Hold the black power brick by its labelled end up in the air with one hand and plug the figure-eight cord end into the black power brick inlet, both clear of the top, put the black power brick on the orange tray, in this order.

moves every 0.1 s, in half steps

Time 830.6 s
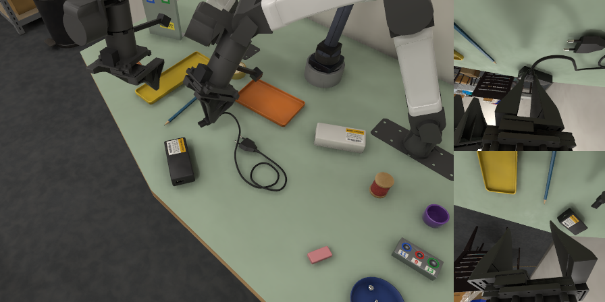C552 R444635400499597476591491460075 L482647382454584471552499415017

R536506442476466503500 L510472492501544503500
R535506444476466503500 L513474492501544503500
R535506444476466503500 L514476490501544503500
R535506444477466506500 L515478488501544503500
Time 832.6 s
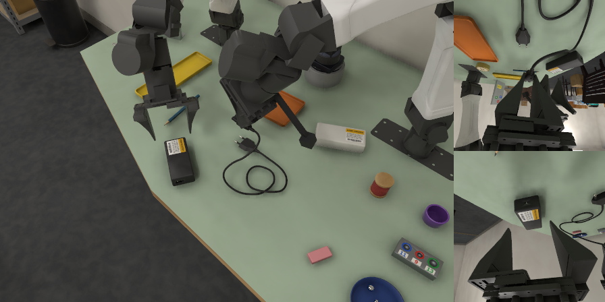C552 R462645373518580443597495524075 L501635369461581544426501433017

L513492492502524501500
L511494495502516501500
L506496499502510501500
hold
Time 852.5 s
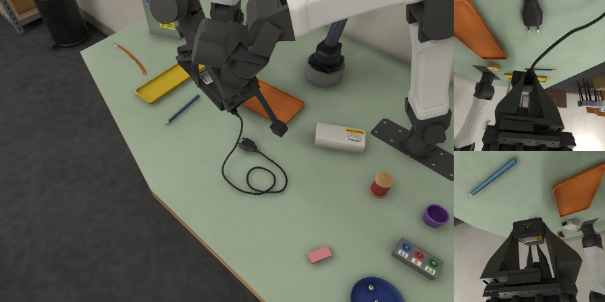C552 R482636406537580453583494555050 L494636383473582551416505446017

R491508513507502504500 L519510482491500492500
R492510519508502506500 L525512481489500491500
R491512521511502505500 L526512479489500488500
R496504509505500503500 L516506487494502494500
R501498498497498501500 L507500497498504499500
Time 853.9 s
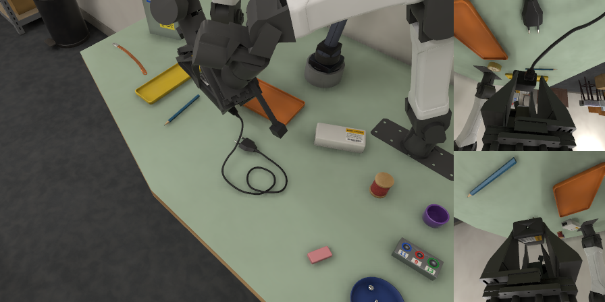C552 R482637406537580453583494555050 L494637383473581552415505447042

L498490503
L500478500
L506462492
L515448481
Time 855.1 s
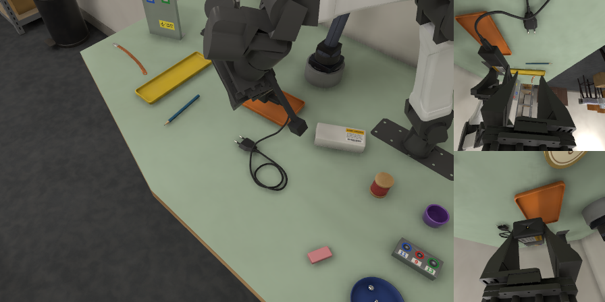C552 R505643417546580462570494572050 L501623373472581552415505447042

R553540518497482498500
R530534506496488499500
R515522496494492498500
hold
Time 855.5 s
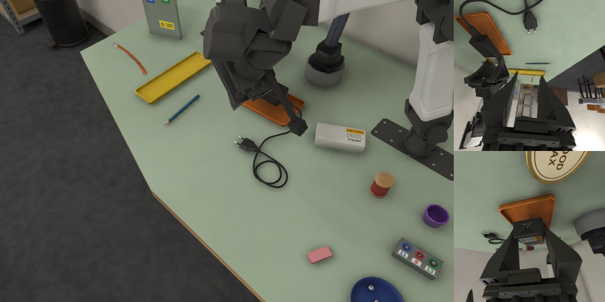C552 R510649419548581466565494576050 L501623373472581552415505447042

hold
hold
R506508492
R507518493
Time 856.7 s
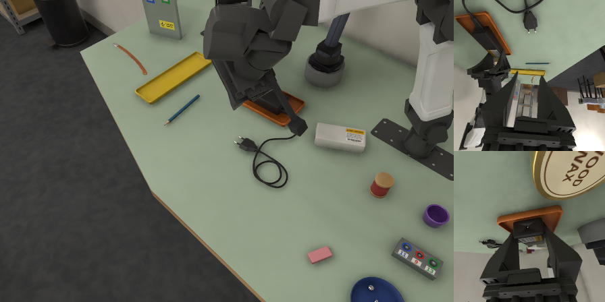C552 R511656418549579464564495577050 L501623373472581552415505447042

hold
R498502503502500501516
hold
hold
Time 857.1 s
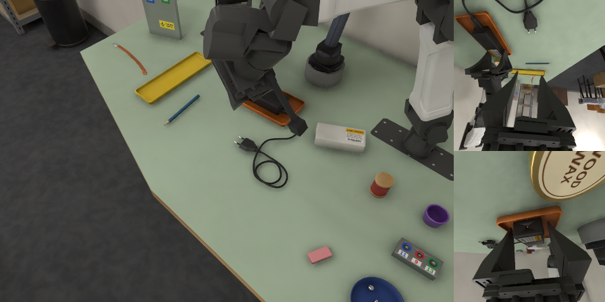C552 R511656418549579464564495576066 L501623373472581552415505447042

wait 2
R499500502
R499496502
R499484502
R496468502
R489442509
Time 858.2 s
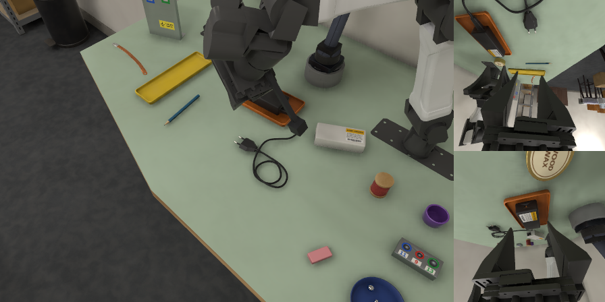C552 R505640423548580464565495576066 L501623373472581552415505447042

R478464522
hold
R498490506
hold
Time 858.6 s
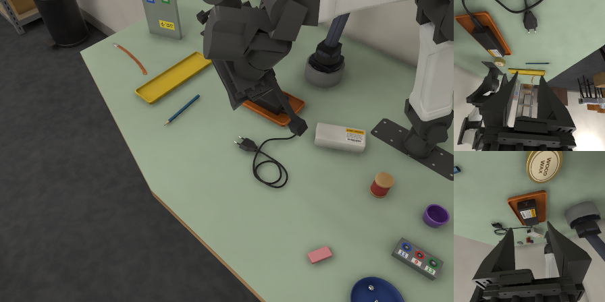C552 R502636426548580464565495576066 L501623373472581552415505447042

hold
hold
hold
hold
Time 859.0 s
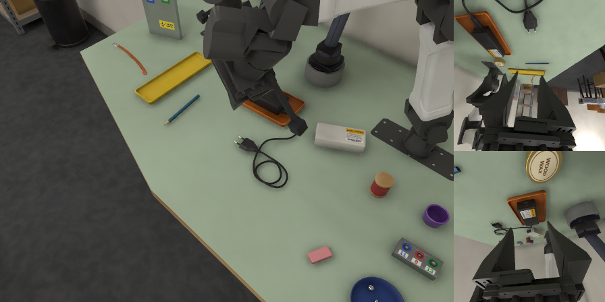C552 R502636426548580464565495576066 L501623373472581552415505447042

hold
hold
hold
hold
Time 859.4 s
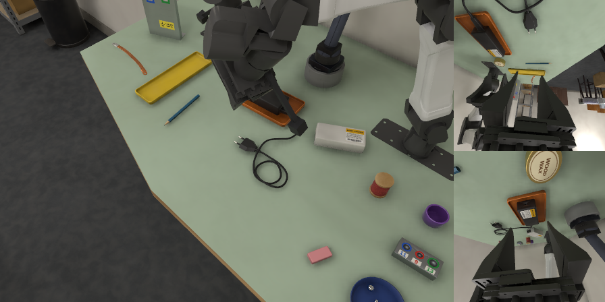C552 R502636426548580464565495576066 L501623373472581552415505447042

done
